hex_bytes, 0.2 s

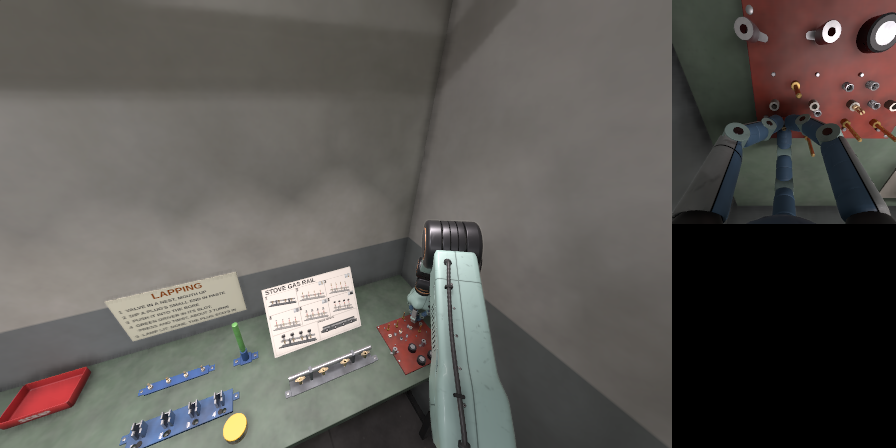R 320 768 600, 0 100 0, -99 0 15, 4, tips 0 -9 147, 8 5 147, -9 5 147. Base. Camera 800, 0 49 87, 100 0 0

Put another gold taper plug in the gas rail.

80080077E800800800FFF8007F17EA7F77FF7DF8038047EB800800800
